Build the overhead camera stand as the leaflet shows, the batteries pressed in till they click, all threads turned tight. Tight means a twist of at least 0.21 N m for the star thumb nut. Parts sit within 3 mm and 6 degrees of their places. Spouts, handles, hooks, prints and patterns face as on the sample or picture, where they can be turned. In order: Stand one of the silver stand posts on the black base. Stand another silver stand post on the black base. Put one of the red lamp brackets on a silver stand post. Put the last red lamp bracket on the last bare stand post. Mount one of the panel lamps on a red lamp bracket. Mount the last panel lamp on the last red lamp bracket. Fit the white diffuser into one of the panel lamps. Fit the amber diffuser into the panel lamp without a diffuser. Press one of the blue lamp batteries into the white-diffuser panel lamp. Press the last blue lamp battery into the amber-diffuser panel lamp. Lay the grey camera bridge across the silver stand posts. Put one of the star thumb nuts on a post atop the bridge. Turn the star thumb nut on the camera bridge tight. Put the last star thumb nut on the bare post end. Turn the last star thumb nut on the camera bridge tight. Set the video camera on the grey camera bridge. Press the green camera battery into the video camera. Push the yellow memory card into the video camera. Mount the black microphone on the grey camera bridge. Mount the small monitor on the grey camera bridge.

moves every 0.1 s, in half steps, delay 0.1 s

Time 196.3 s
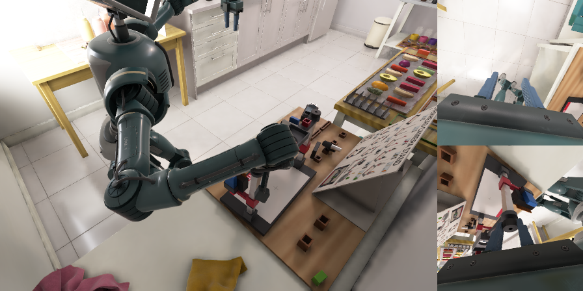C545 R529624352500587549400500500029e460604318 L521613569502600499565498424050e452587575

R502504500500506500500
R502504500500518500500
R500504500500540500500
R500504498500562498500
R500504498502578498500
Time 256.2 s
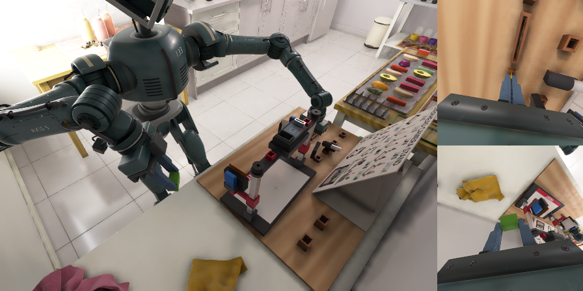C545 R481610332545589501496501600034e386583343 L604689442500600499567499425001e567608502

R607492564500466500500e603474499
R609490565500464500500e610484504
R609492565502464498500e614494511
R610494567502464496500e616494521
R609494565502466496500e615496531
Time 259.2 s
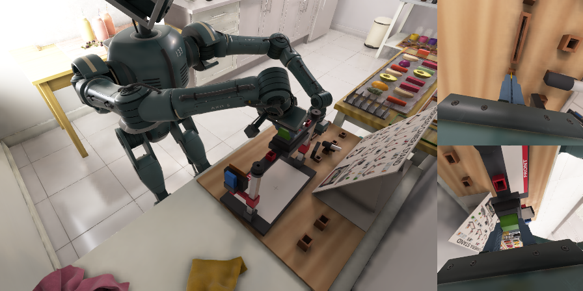C545 R550613373536586537428501569034e458583362 L604688442500600499567499425001e567608502

R500518500
R502524500498500502500
R502530502495500505500
R504532502
R504536502
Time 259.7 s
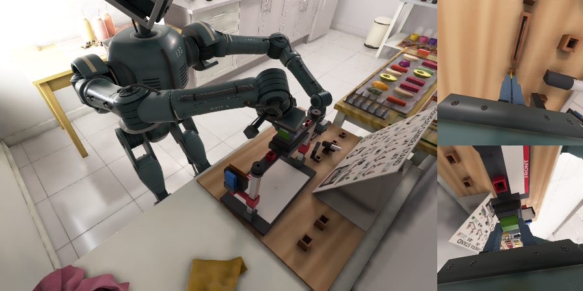C545 R550614373537586535428502569034e458583362 L603688442500600499567499425001e567608502

R503536504497500506500
hold
hold
R506540503499498508500
R505544505
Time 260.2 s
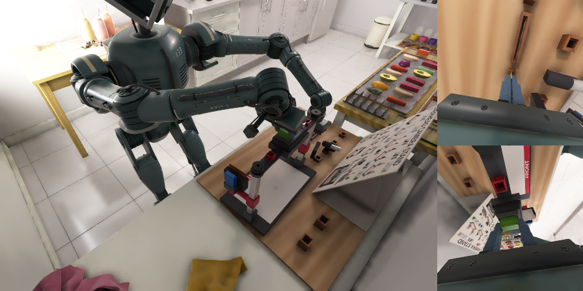C545 R550614373537586535428503570034e458583362 L603688442500600499567499425001e567608502

hold
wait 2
R504528502499500504500
R502518502502498502500
R502508500504498501500
R500498500
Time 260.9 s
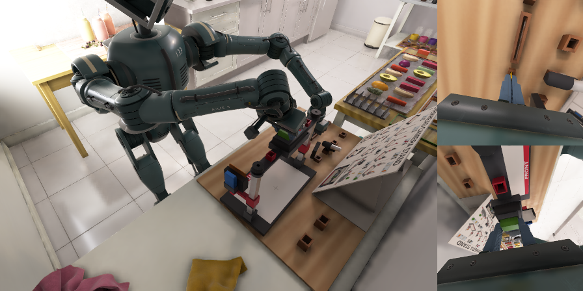C545 R551615373536586535428502569034e458584362 L604688442500600499567499425001e567608502

R498494500504500499500
R498490502
hold
hold
hold
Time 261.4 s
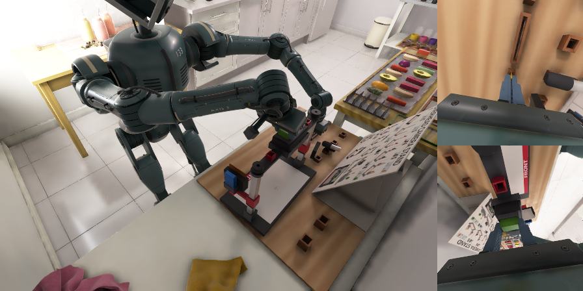C545 R550614373536586536428501570034e458584362 L604688442500600499567499425001e567608502

R500500500
R500502500
R500504500
R500504500
hold
hold
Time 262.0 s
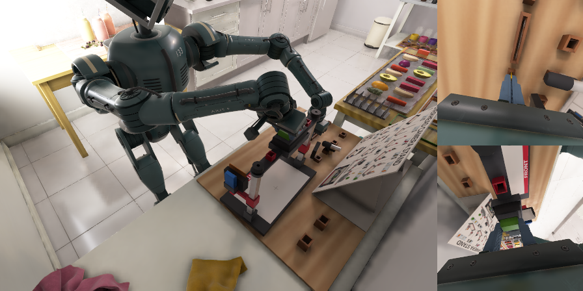C545 R551615373536586536428501569034e458584361 L604688442500600499567499425001e567608502

R500502500500500500514
hold
hold
hold
hold
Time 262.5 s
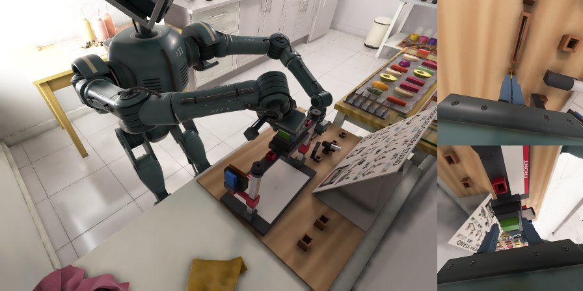C545 R551615373536586536428501569048e458584361 L604688442500600499567499425001e567608502

hold
R495488495
R487476488
R482460484500498502500
R477454479e488472500
R462468479498500502500e470478480
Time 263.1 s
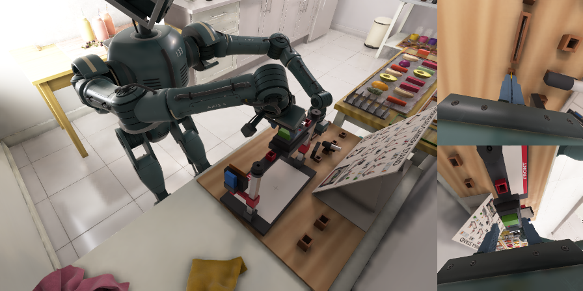C545 R547607370536586537427501569048e456580361 L604688442500600499567499425001e567608502

R443490476496500503500e449488461
R419510473495502507500e426496446
R397524469493502511500e409502440
R387530467490502513500e400504447
R383534467490502513500e399506455
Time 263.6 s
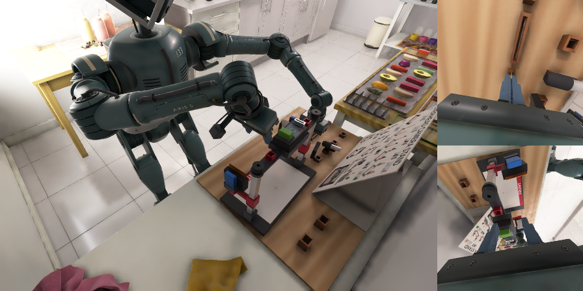C545 R527609363531590531428500570048e440579350 L604688442500600499567499425001e567608502

R383534469490502513500e404510463
R381534468490502513500e403512471
R381534466488502513500e400508481
R381532466488502513500
R383532467490502513500
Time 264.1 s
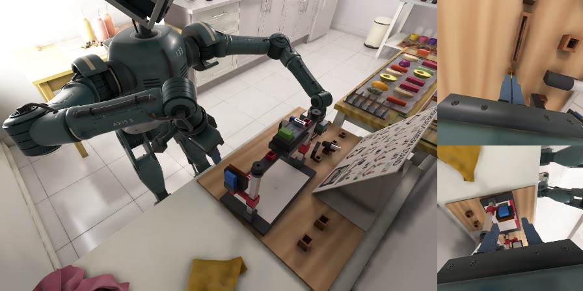C545 R494618354521595521430500571048e412581341 L604689442500600499567499425001e567608502

R383532467490502513500
R381534466490502513500
R383532467488502513500e405520514
R383532467488502513500e404520522
R385530467490502513500e410524527
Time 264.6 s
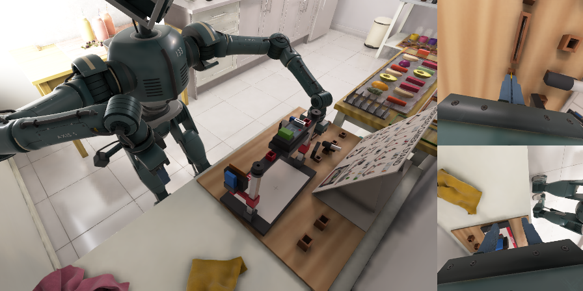C545 R462627346511599511432500573048e385587342 L604688442500600499567499425001e567608502

R385532467490502513500
R393528470491502511500
R407524474491502511500
R428518481493502509500
R451514486495500505500
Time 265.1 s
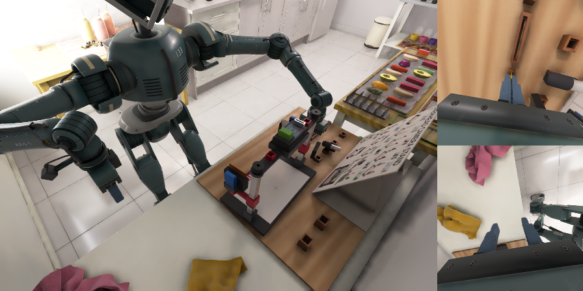C545 R434634338502600502433500574048e363595351 L604688442500600499567499425001e567608502

R473508492498500504500
R488504496
hold
R500500500
hold
L500498500
L500486500
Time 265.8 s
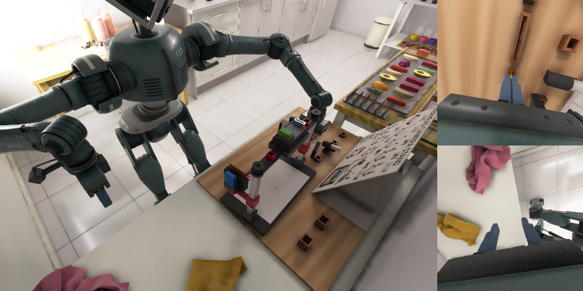C545 R429636337500600501433499574048e358597354 L604688442500600499567499425001e567608502

L500468500
L494444499500502500500
L486420498500506500500
Re500500500 L472402498500514500500e494462528
L456390496500520500500
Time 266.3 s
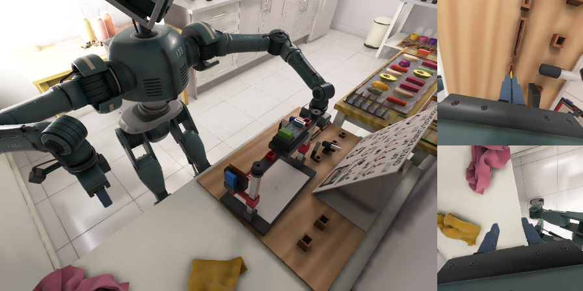C545 R429636337500600501433499574048e358597354 L601674442500600499564499423001e566602507

L450386496500522500500
L448386493500524502500
L448386481500530502500
L450392467502538500500e501462478
L449398445502548500500e504456452
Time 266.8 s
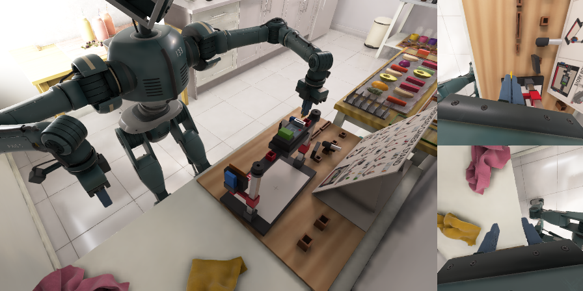C545 R429636337500600501433499574048e358597354 L589646440500600498546498411001e565595511

L451410427500554500500e505456434
L457424414500560500500
L458430402500566500500
L459438396500568498500
L461440396500566498500
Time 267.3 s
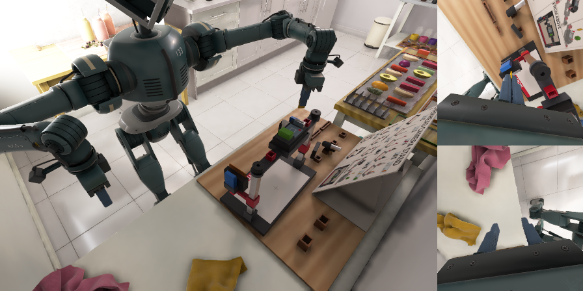C545 R429636337500600501433499574048e358598354 L576622419500600498494498400001e566584492

L464444401500564498500
L466448405500562498500e464466403
L472460422500550500500
L479472441498538500500
R500500500 L489492464498524500500
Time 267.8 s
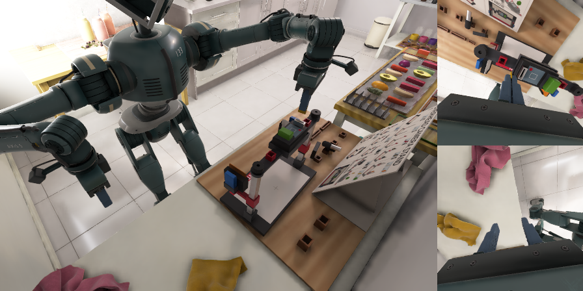C545 R429636337500600501433499574048e358597354 L566606392500600499438499422001e556575461

L494506481500512498500
L499510494
L500504498498502500500
hold
hold
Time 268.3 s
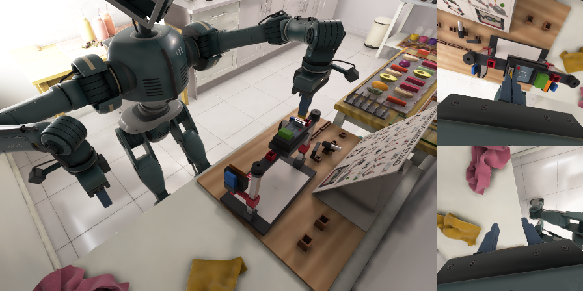C545 R429636337500600501433499574048e358597354 L565607388501600498431499428001e556575459

hold
L500510500
L500518500498500500500
L500518500
L500514500
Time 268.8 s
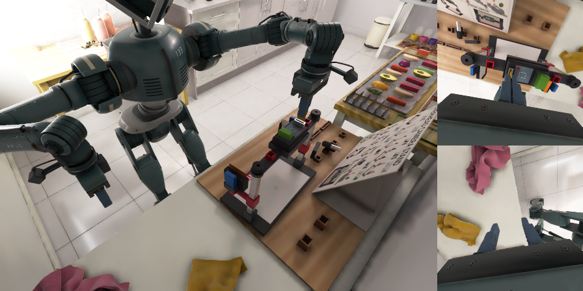C545 R429636337500600501433499574048e358597354 L565609388501600497431499428001e557577460

L500516500
L500518500
L500518500
L500518500
hold
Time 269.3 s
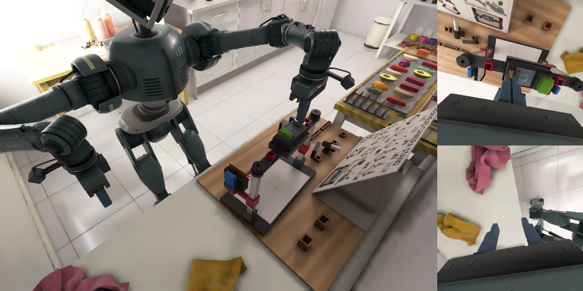C545 R429636337500600501433499574048e358597354 L565613388501600497431499428001e558579461

hold
hold
L502504500500500500514
hold
L500502500
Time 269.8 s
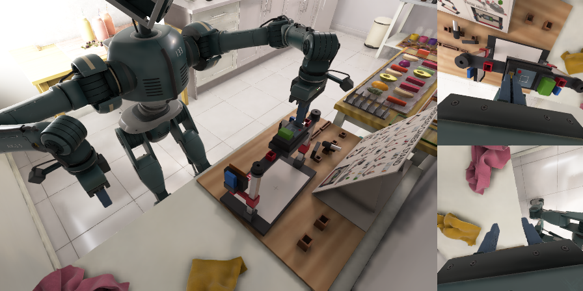C545 R429636337500600501433499574048e358597354 L565614388501600497431499428007e558579461

L500502500
hold
hold
L500486500502500500530
L500470500
L498454500500498500500e487476492
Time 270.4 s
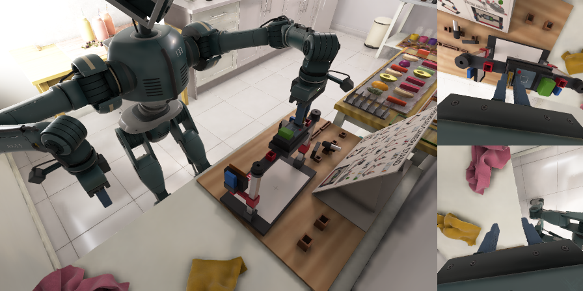C545 R429636337500600501433499574048e358597354 L565612388501600498431499428015e557578460

L500448502500496500500e485472492
L509460509500488500500e490478501
L522478517498476500500e502488516
L542498534494456497500e517500537
L556516548492438497500e527510556
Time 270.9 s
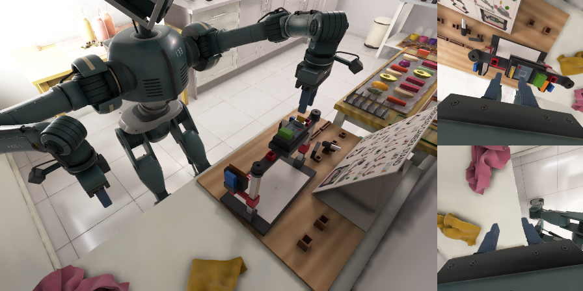C545 R429636337500600501433499574048e358598354 L567603390501600497438499421041e555573461

L569528557490422497500e532518567
L575530560490416499500e527516568
L577530562488416500500e524518566
L575530562486414500500e520520565
L571536558486414502500e514520562
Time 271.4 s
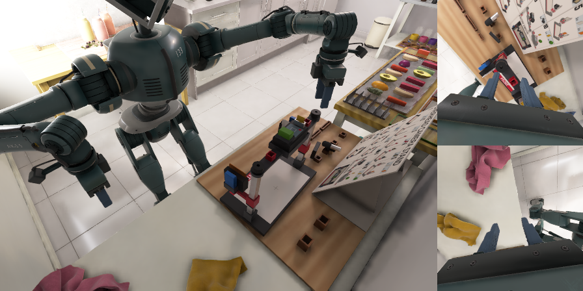C545 R429636337500600501433499574048e358598354 L588610407508599490513489401045e564579482

L570542553486416502500
L565550547485416504500
L559560542483416506500
L554574535481416506500
L547582528481416506500
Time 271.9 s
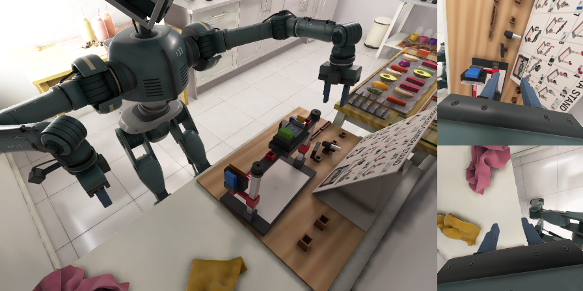C545 R429636337500600501433499574048e358598354 L605624420513598484580480444045e566587496

L544592522481416508500e502530531
L540598517479416509500
L538598517477418509500
L538598519476418511500
L536594517476422511500
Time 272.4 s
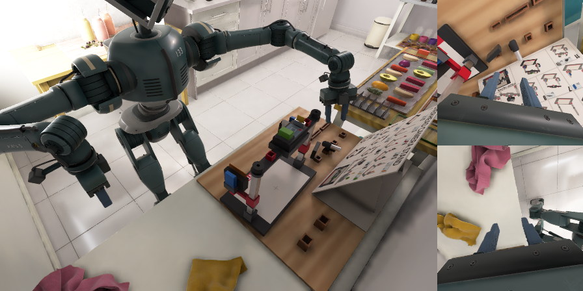C545 R429636337500600501433499574048e358598354 L617650426520596478596485522045e567597502

L535590513478430511500
L529578506483448508500
L522564501489468505500e502520486
L512544498496484501500e502512484
L507526495498494502500e499508490
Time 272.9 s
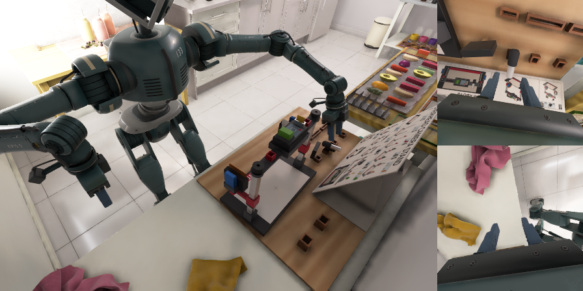C545 R429636337500600501433499574048e358598354 L625671428524594475575499566045e568604500

L502512496
hold
hold
hold
hold
L502514496499500496500
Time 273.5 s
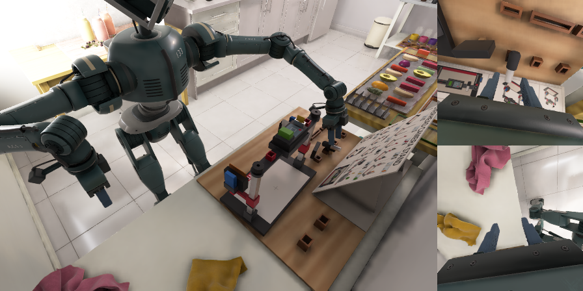C545 R429636337500600501433499574048e358598354 L626674428524594475573500568045e568605499

L505528493495500493500
L507534493495500495500
L509532493
L507528491
L507524491500500498500
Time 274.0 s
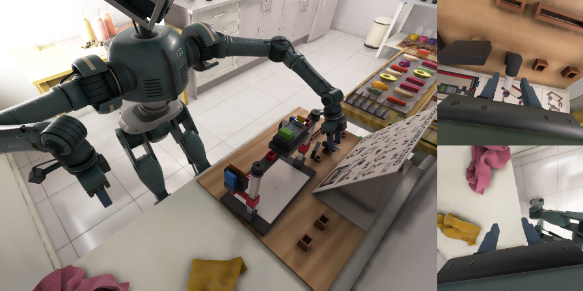C545 R429636337500600501433499574048e358598354 L628682426527592472573499568045e568609496

L504514497
hold
L500500500
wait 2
L500500500500500500470
hold
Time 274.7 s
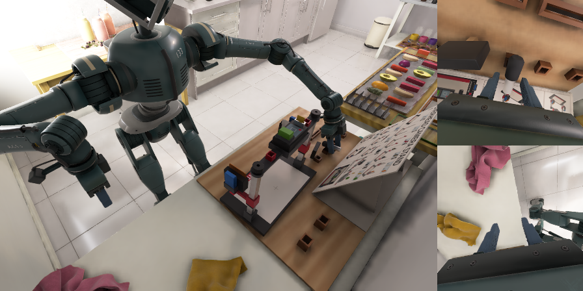C545 R429636337500600501433499574048e358598354 L628684425528592472573499568045e568610495

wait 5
L500500500500500500496
hold
hold
hold
hold
L500486500
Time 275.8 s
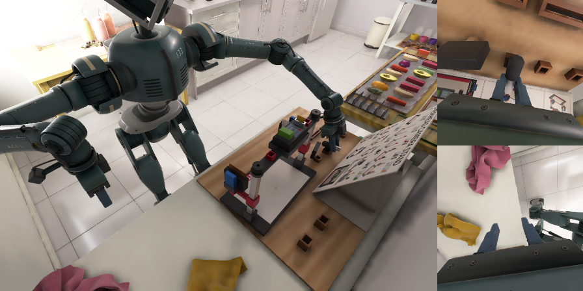C545 R429636337500600501433499574048e358598354 L628684425528592472573498568019e568610495

L500470498
L498452498
L496438498
L487418492500498502500e502460512
L474404484
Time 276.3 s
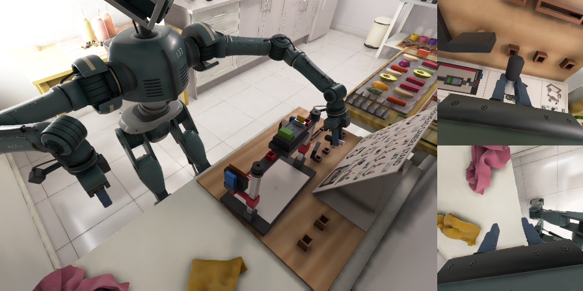C545 R429636337500600501433499574048e358598354 L628672425528592472573499569019e568607497

L462396479502500502500
L459392476504500502500
L457394476504498502500
L457394474502498502500e497456490
L457390474501500504500e496456483
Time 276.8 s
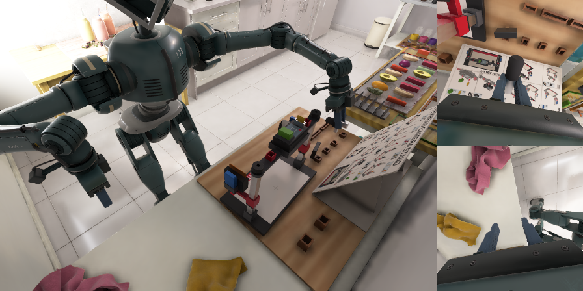C545 R429636337500600501433499574048e358598354 L617644419526593474572499569019e567596499

L455392474501500504500e495454477
L451396471502498502500
L446402467502498502500
L433416459503498504500
L420432451503498504500
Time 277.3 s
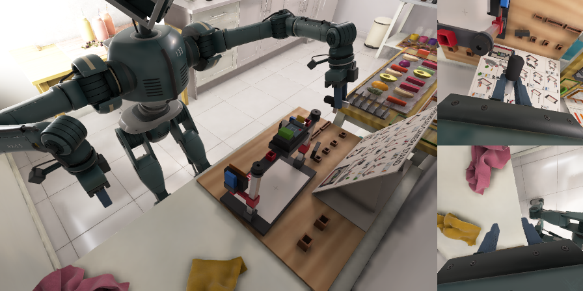C545 R429636337500600501433499574048e358598354 L603615410524594475571501570019e566584493

L414462449505498505500e486464456
L412484450505498507500
L421498455503498504500
L440508464501498504500
L463514477
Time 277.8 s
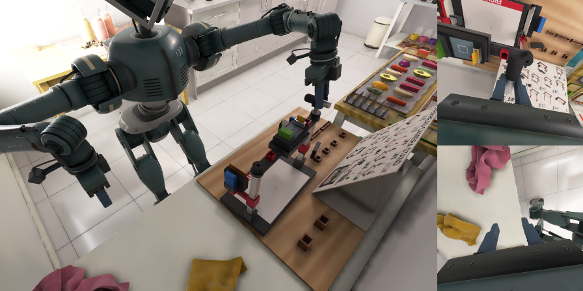C545 R429636337500600501433499574048e358598354 L581608397520596480570500572019e562576481

L483516490
L496512498
hold
hold
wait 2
L500504502504500502500
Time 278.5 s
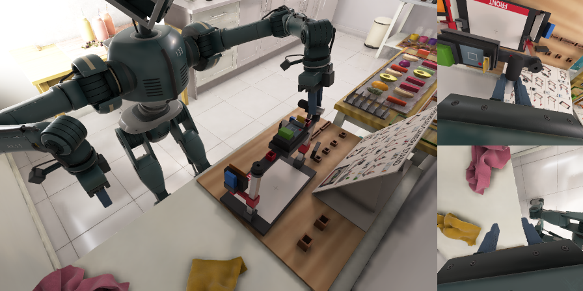C545 R429636337500600501433499574048e358598354 L577611395519596480570501572019e562576478

L500508502505500505500
L500512502
L498512502504500502500
L498512502
L500510500
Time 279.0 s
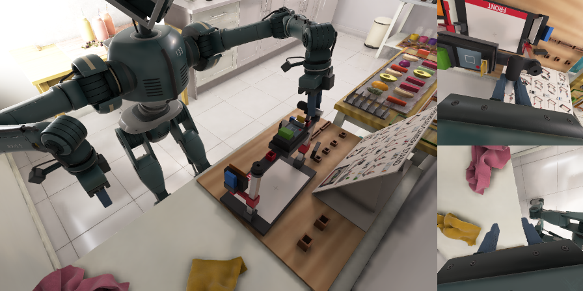C545 R429636337500600501433499574048e358598354 L577614396516597483569501572019e562577477

L500512500
L500514500
L500516500
L500516498
L500514498
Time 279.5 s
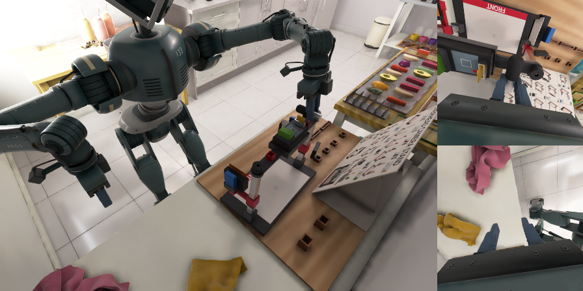C545 R429636337500600501433499574048e358598354 L577617396516597483569501572019e563579478

L500512500
hold
hold
hold
L500504498500500500514
hold
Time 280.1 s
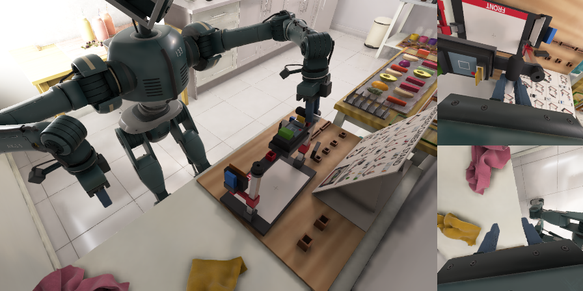C545 R429636337500600501433499574048e358598354 L577619396516597483569501572019e563580478

hold
hold
hold
hold
L498486504500500500507
L495470505e493478505
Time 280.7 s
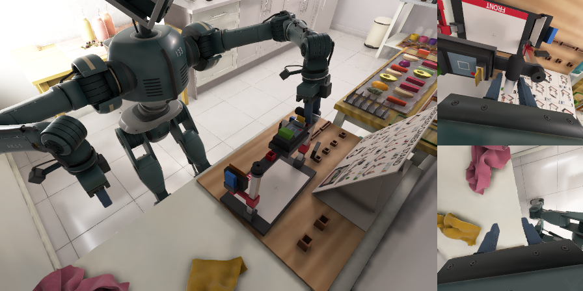C545 R429636337500600501433499574048e358598354 L577619396516597483569501572033e563580478

L491452509e491474505
L492444513e493478505
L505452523500504500500e496482514
L523470537502508500500
L549484559504514501500
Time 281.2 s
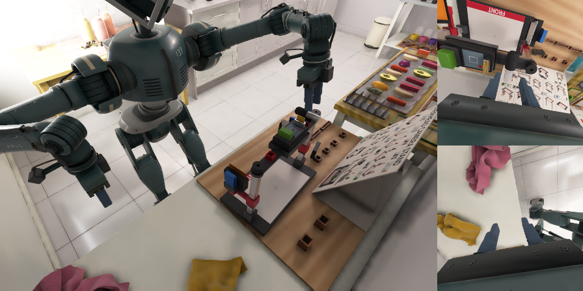C545 R429636337500600501433499574048e358597354 L576608399516597483570501571040e562574480

L569498575506522499500
L581512587508528499500
L584528585510536499500
L572558570512550500500e508530543
L556586548514562500500e509534527
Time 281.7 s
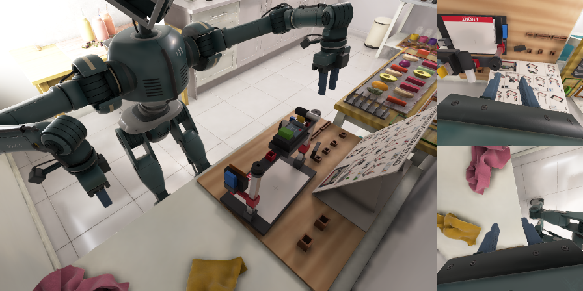C545 R429636337500600501433499574048e358598354 L594609419513598485585497553040e565580494

L536608521516566500500e509540505
L520622501516568500500e509542491
L511628489514570502500e509542479
L510628487512570504500e508546473
R500500500 L508622487510568503500e506544467
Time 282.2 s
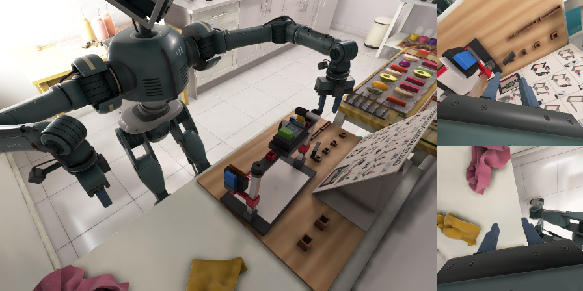C545 R429636337500600501433499574048e358597354 L603638424506600493600494493040e567590495

L506612489508562503500
L505596493506546503500
L503574494504528502500
L501550496
L500532498500504500500
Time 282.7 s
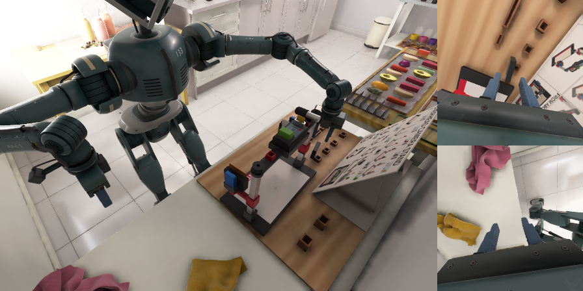C545 R429636337500600501433499574048e358598354 L605667422501600498585499447040e568602487

L502514500
L500504500
hold
hold
hold
